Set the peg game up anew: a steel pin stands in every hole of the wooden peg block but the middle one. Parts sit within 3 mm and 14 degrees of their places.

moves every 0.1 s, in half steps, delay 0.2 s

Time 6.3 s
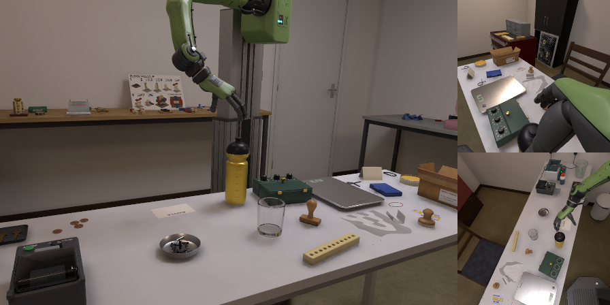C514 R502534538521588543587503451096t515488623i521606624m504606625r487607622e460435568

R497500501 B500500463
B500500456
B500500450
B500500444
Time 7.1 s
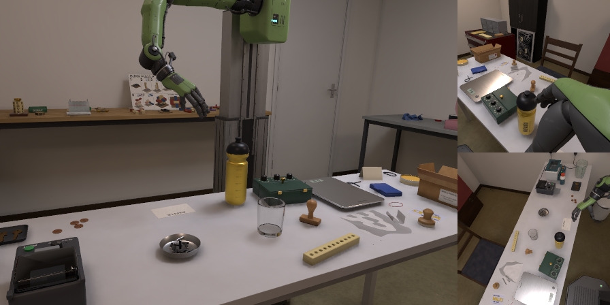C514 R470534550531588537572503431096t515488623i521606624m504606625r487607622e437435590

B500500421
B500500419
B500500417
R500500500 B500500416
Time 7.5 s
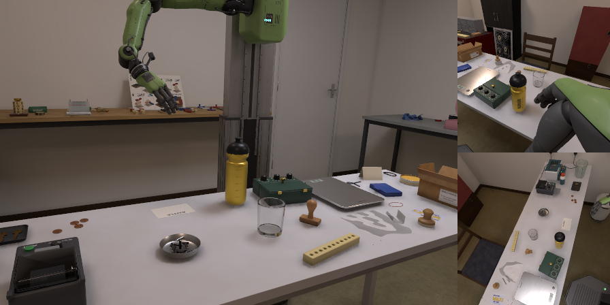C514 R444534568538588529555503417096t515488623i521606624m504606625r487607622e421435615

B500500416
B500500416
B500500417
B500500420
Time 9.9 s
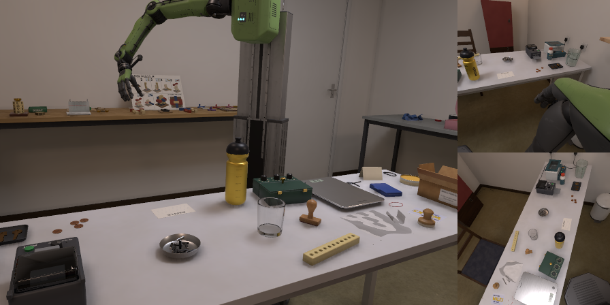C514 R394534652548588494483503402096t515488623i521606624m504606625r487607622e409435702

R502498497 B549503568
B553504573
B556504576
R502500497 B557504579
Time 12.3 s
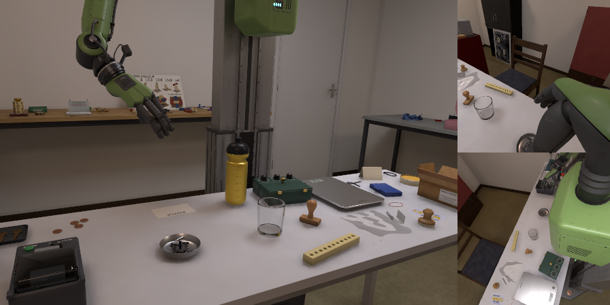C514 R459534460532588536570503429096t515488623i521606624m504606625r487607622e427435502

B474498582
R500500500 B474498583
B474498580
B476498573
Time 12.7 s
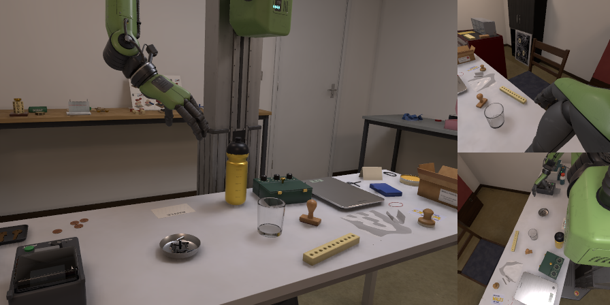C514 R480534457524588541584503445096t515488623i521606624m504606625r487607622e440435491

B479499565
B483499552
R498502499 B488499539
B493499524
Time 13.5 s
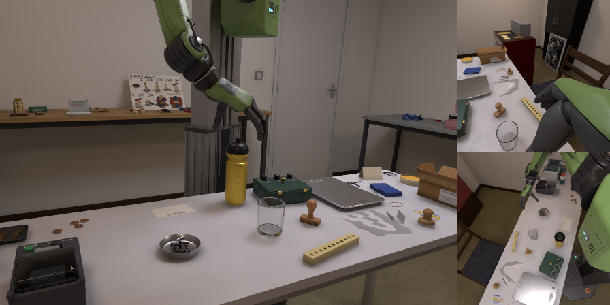C514 R509534459511588546596503471096t515488623i521606624m504606625r487607622e461435480

hold
hold
hold
B500500500
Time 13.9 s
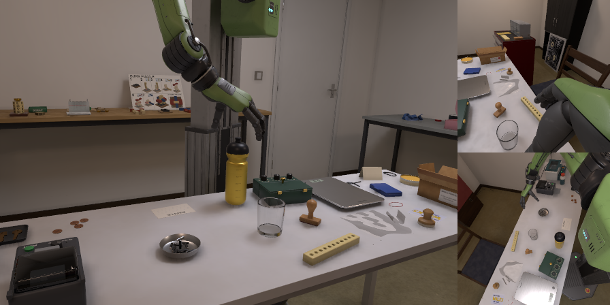C514 R508534459512588547596503471096t515488623i521606624m504606625r487607622e460435481

hold
Ri501500500r500487501
Ri502500500m501500500r500460494
Ri502500500m502500500r502439468
Rm502500500r503450451
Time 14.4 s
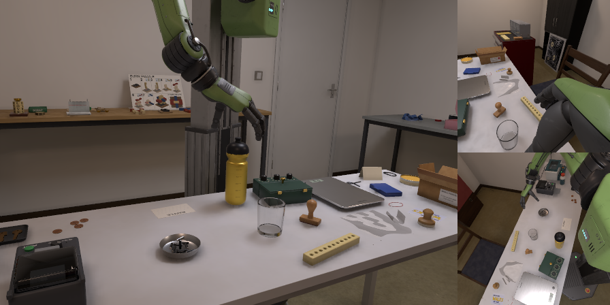C514 R508534459512588547596503471096t515488623i521606624m504606625r488603622e460435481

Ri501500500r503477454
Rr501496475
hold
Rt500501501i500497501m500498500r500500497
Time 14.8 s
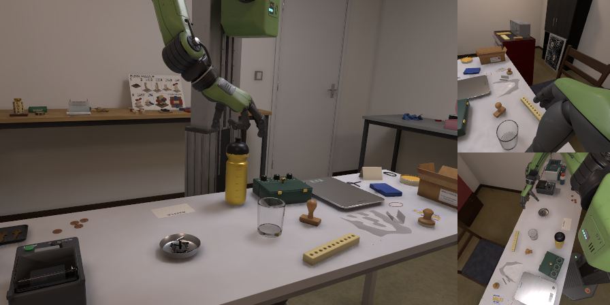C514 R508534459512588547596503471096t515488623i523606624m506606625r490540576e460435481

R483510497495502497500t500510501i500487501m500490500r500500499
R457526495489506496500t500513501i500485501m500488500
R431540492482510492500t500514501i500489500m500488500
R415548489477514492500i500490500m500488500
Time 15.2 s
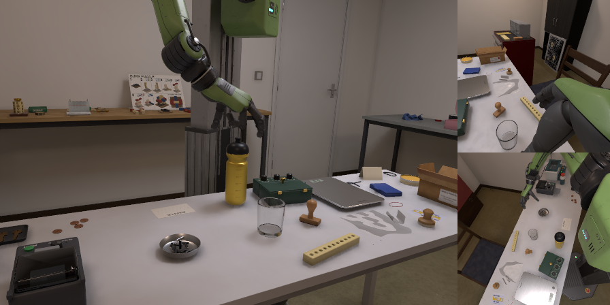C514 R508534459512588546596503471096t515488623i524604625m506605625r490540566e459436481

R406552489473516492500i500489500m500488500
R406552489473516492500t500503498i500489500m500488500
R408550492471516491500t500509500i500489500m500488500
R407550494470516492500t500512500i500488500m500488500
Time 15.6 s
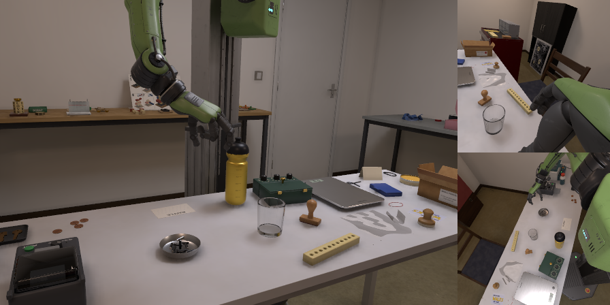C514 R493543457520593532593493463068t515505625i524586626m506588625r490540566e448446492

R406550496470516492500t500511500i500487500m500488500
R408546497469518494500t500510500i500494500m500493500
R424538501474516497500t500510500i500496500m500495500
R442530505480514498500t500511500m500496500
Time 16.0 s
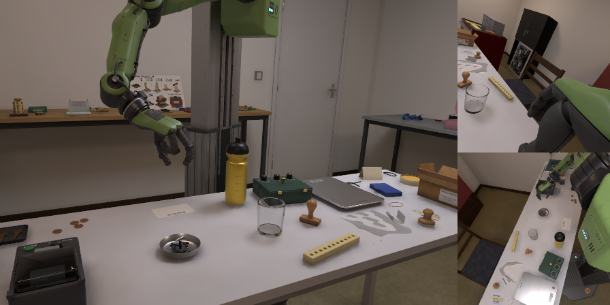C514 R470555454530595505586476455040t515515625i524569626m506571625r490540566e443462506

R466518504487508499500t500505499i500495499m500495499r500500499
Rt500500499i500499500m500499500r500501500
Rt500505499i500498499m500498499r500501500
Rt501516496i499494498m500494497r500500498
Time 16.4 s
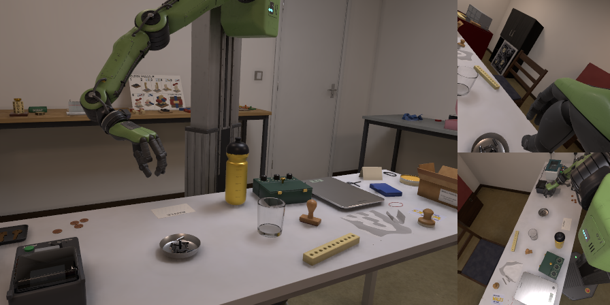C514 R457562454532594487580466451023t515527624i524564626m506565625r490540566e447475512

Rt502522494i499490497m500490496r500500497
R500504500t499497501i500503501m500503501r500499501
R500514500e500516500
R500528500r500500502e500530500
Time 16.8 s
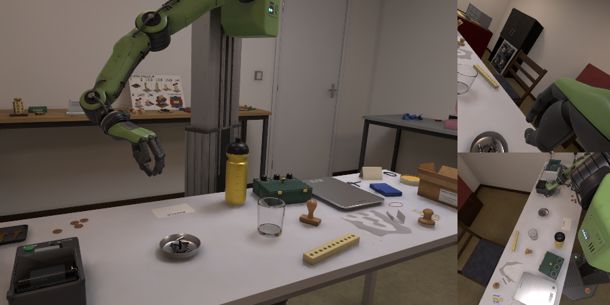C514 R457562453532594487580466451003t516540621i523558623m506558622r490541564e447475512

R500540500e502540501
R501550498e502548501
R501556498e503552504
R500554500e503550504
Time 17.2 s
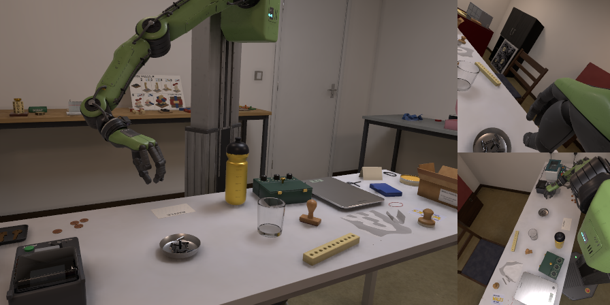C514 R457568454532594487580466451020t515530624i523564625m506565625r490540566e447481512

R498550499e502548501
R498548499e502546501
R499546497e500546500
R499548497e502546501
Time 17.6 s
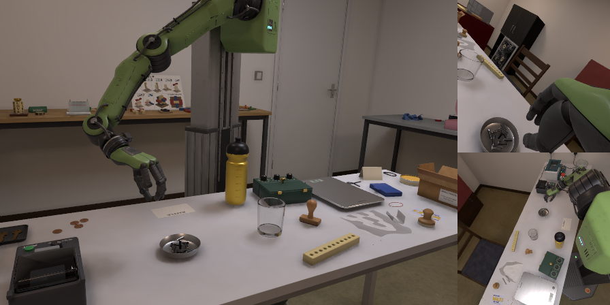C514 R457579454531594486580466451021t515529624i523564625m506565625r490540566e447491512

R498546499e500546500
R498548499e502546501
R498546499e500546500
R499540497e499542497
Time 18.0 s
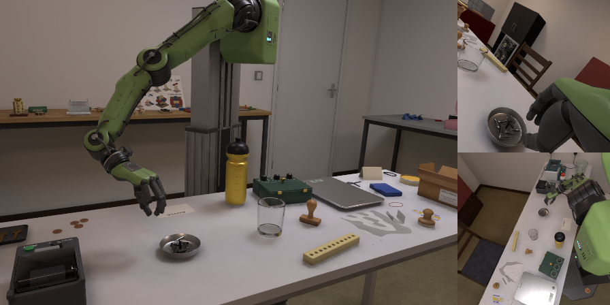C514 R457588454531594486580466451021t515529624i523564625m506565625r490540566e447501512

R499528497e499532497
hold
hold
R501498503
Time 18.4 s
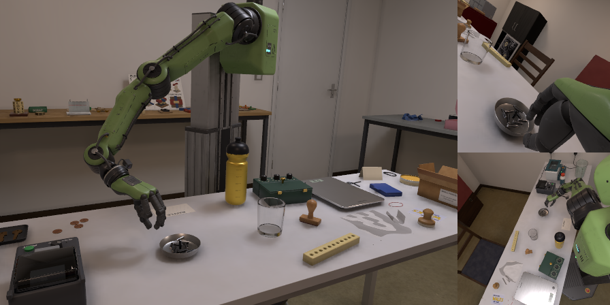C514 R457597453531594487580466451021t515529624i523564625m506565625r490540566e447510512

hold
hold
R517510507501498498500
R531518515
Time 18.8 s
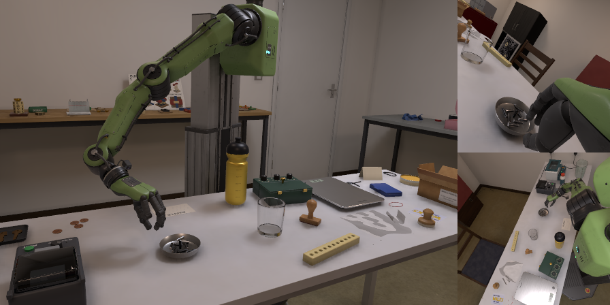C514 R457597453532594487581466451021t515529624i523564625m506565625r490540566e447510512

R531530518499502502500
R524538514497506505500
R517536510497506505500
R509528505495506504500
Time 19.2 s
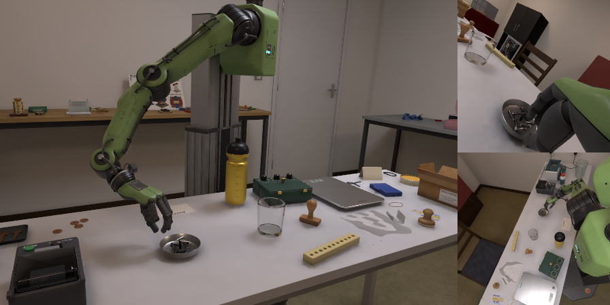C514 R462601456532594487581466451021t515529624i523564625m506565625r490540566e446512513

R503522504495506504500
R501516503
R502508501
R500504500500502500500
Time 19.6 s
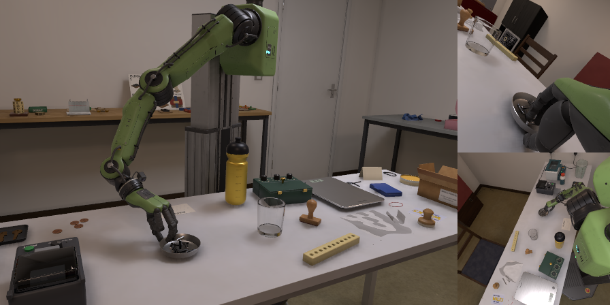C514 R464608457528595483579467449021t515529624i523564625m506565625r490540566e448515516

Rt501498501
R500504500500500500500
R502504501t500501501i500496500m500497500
Rt500502501i500495500m500496501
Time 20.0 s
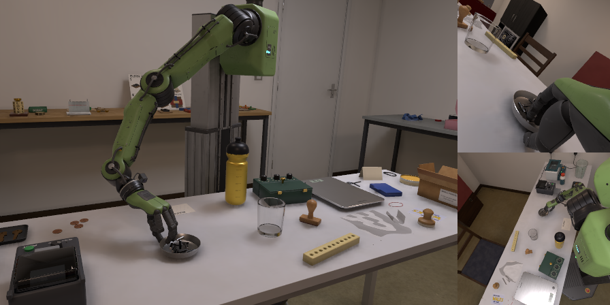C514 R464608457527595482579468448019t515531624i523564625m506565625r490540566e448516516

Rt500502501i500495500m500496501
Rt500503500i500494500m500495500
Rt500503501i500495500m500494500
Rt500503501i500498500m500494500
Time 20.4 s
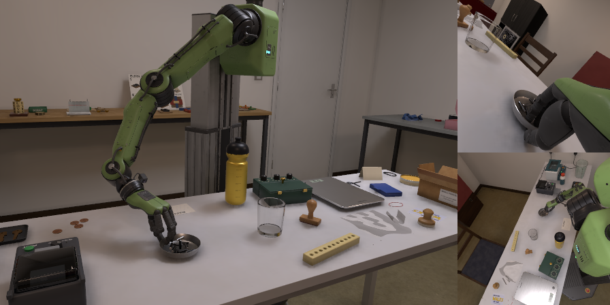C514 R464609457527595482579468448011t515535624i523560626m506561626r490540566e448516516

Rt500503500i500501499m500494499
Ri500499499m500498499
Rt500506498i499495499m500496498r500500499
Rt501513495i499492498m500494496r500500497
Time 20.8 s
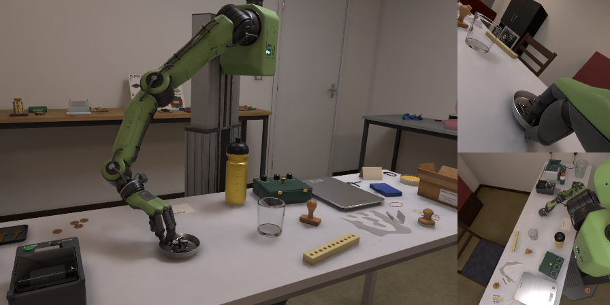C514 R464609457527595482579468448003t515539625i524557625m506555626r490540566e448516516

R500500500t502517493i498491497m499491495
Rm499492496r500500497
Rr500500497
Rt501513495i499493497m500493497
Rt501510496i499494498m500495497r500500497
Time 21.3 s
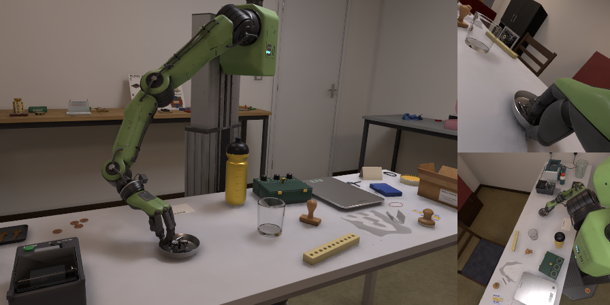C514 R464609457527595482579468448000t515540624i523554625m506555625r490540563e448516516

hold
R500496500i499495498m500495498r500501497
R501492498501498498500
R501490498
R503488499503496499500r500501498
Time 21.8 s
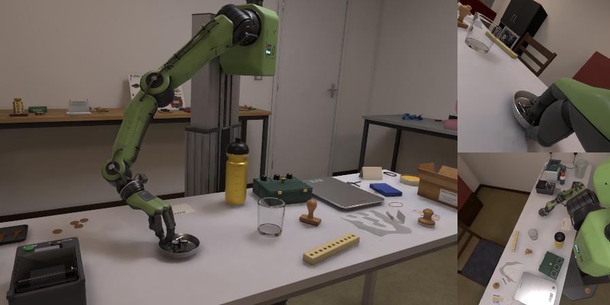C514 R464609457527595483579468448000t515540624i523554625m506555625r490541559e448516516

R503486499503496499500
R504486497501496498500
R504486497502498497500
R504486497504496497500
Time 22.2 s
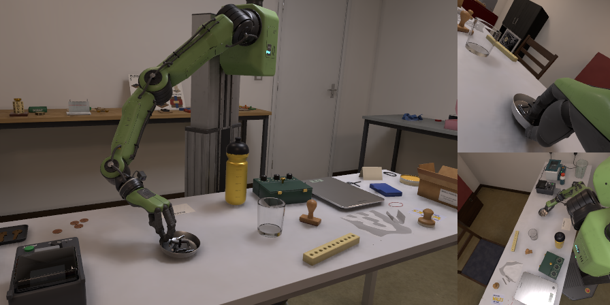C514 R464606457529595485580468450000t515540624i523554625m507555625r490542556e447514515

R504484497504496497500
R506482497504496497500
R508480493504496497500
R508480493504494497500
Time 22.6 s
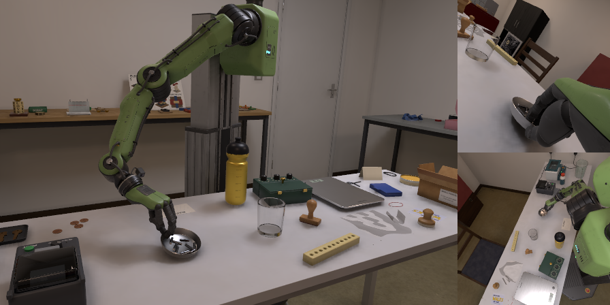C514 R465604456530594487581467451000t515540623i523555625m507555625r490542556e446512514

R511480492504494497500
R511478492504494497500t502511497i499492498m499494497r499501500
R506478494504494497500t502513496i499492497m499492496
R502478497505494496500t502514495i498490496r500501500
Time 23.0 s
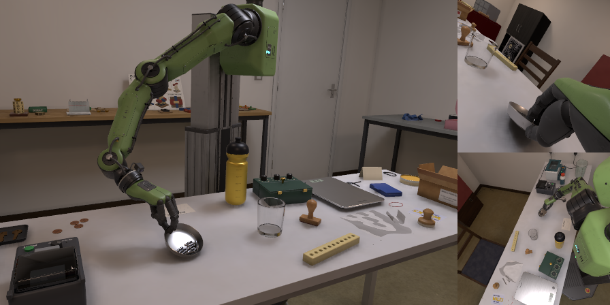C514 R467599455533594491582467453000t515541623i523555625m507555626r490542556e445509512

R500486500i498491496
hold
R500498500
hold
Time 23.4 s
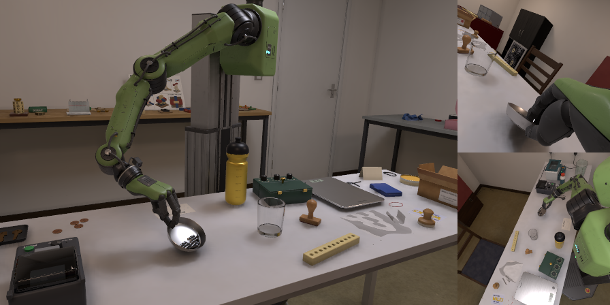C514 R468595454535594495583467455000t515541624i524554625m507555626r490543556e444506510

hold
hold
R510490490497496501500
R523482479495494502500
R543472464494488503500
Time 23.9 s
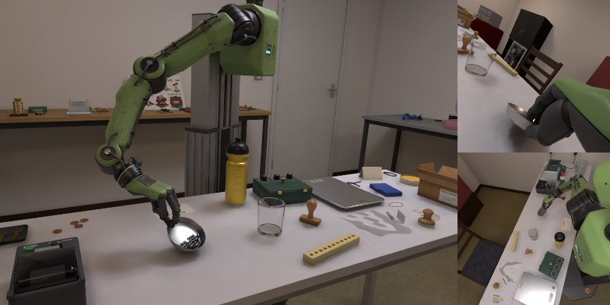C514 R468595454535594495583467455000t516541624i524554625m507555626r490543556e444506510

R558466457490484506500
R579472457484482512500
R593484465480484519500
R601484471478486522500
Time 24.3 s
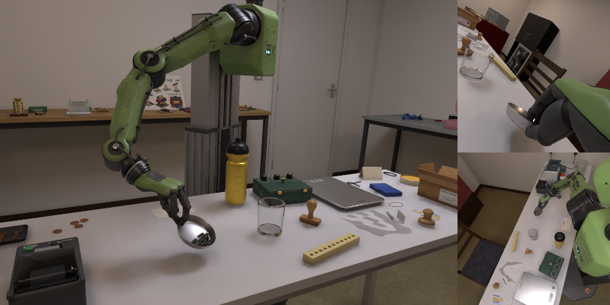C514 R476590447533594493587467464000t516541624i524554625m507555626r490543556e445501504

R601484479476488523500
R597492494473490524500
R586500514470492525500m499491495
R559516530470494520500
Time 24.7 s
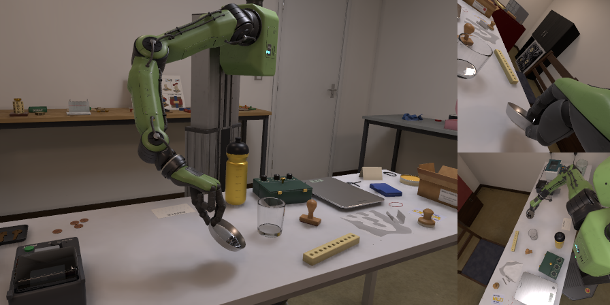C514 R494587440521596483594476477000t516541624i524554625m507555626r490543556e447492497

R534528537474498518500
R517528535480502512500
R510522526489502508500
R506512515495500504500
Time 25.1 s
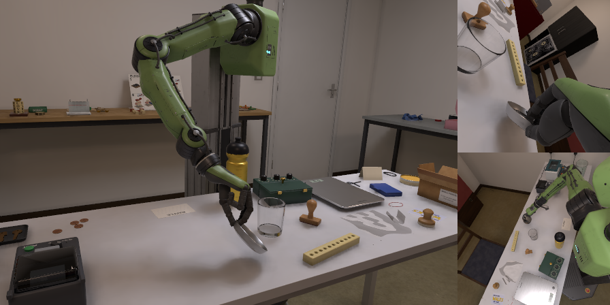C514 R509589443506593464598488486000t515541624i524554625m507555626r490543556e447494499

R504504505
hold
hold
R502500501490500510500t503513495
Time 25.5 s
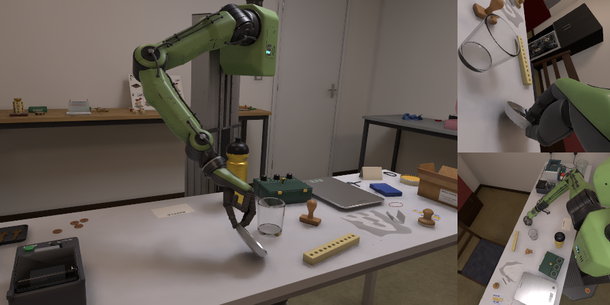C514 R511592448500590457599493486000t515541624i524554625m507556626r490543556e446499502

R503500499480498523500
R498500495478496527500
R486500488481496526500
R475500479483496527500
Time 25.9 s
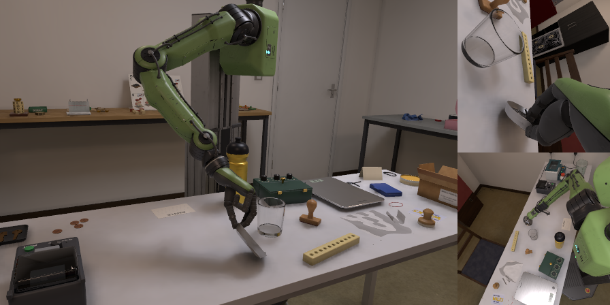C514 R511592447493587451599500487000t516541624i524554625m507556626r490543556e446500503

R466502474484498525500
R457502469486498524500
R454502468486500524500
R452500467488500525500m498490494
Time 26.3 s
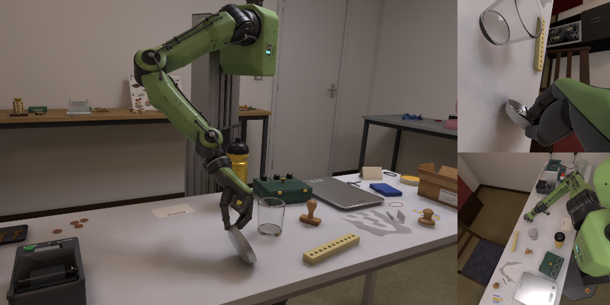C514 R505592443478577440598518488000t516541624i524554625m507556626r490543556e446501504

R452502467489502524500
R450502467490502522500
R450500467491504520500m500492496
R450498467491504520500
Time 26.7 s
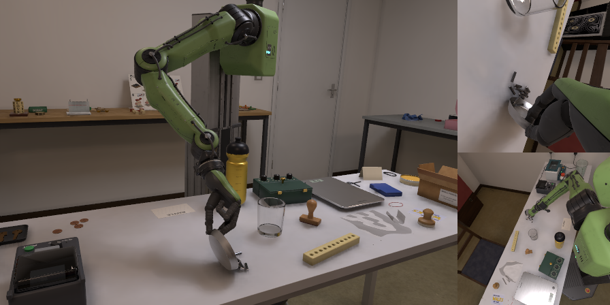C514 R494592436465566433593535486000t516540624i524553625m506555625r490543556e446501503

R451496468490502522500
R453496469492500523500
R457496471491500525500
R464498475491496529500
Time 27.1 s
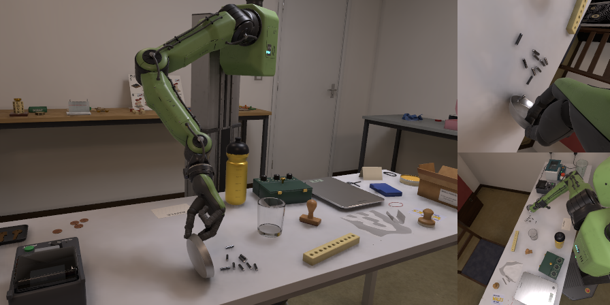C514 R482592428454555430586548481000t516540624i524553625m506555625r490543556e447501502

R475496479493490533500
R489494487496484537500
R500492491496482539500
R507492495499484538500
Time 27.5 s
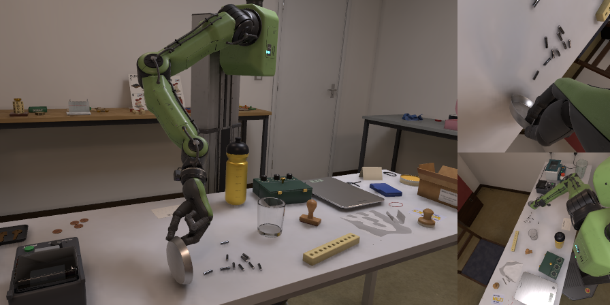C514 R474591423447541426575564481000t516540624i524553625m506555625r490543556e449504503

R511494497500486532500t501508497i498494498m499495498
R508496498500492521500
Rt501509497
R500498500i499495498
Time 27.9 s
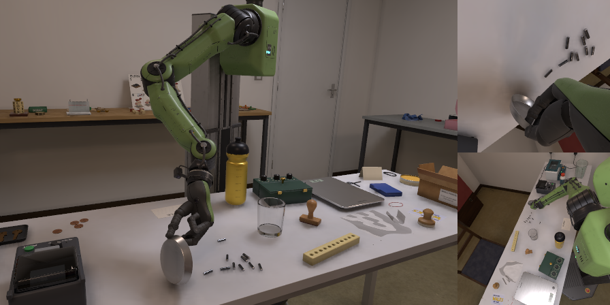C514 R475589421447526419557582489000t516540624i524553625m506555625r490543556e452510504

R499498502500500500500
hold
R500498500
R502488497498500499500
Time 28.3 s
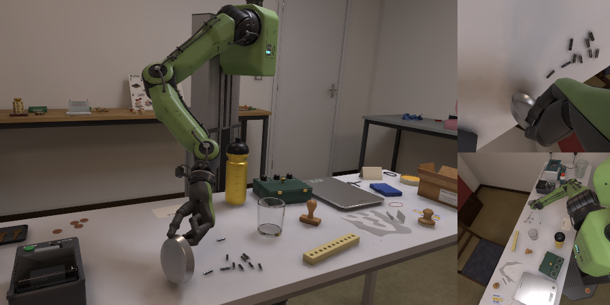C514 R475588421447524419554584490000t516539624i523553625m506554625r490543556e452510505

R503480495497500494500
R507480483494500485500
R511484472495500476500
R512482461495500463500
